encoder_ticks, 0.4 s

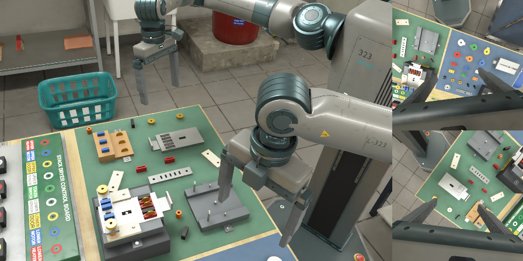R joints 54 88 -43 113 -79 95 -67, 436 -520 191, 2 15 -99, 100 5 3, 128. L joints 104 8 -89 66 102 -98 60, 684 -10 293, 0 0 -100, 0 100 0, 128. Torso joints 739. Base. Camera 1069 153 845, -58 -48 -66, -67 74 5
2657,3054,1556,3338,1145,3128,1286,128,3236,2135,1034,2804,3209,931,2730,128,739,0,0,2048

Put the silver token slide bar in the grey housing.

2862,2999,1340,3317,1103,3140,1465,128,3236,2135,1031,2806,3210,935,2730,128,740,0,0,2048
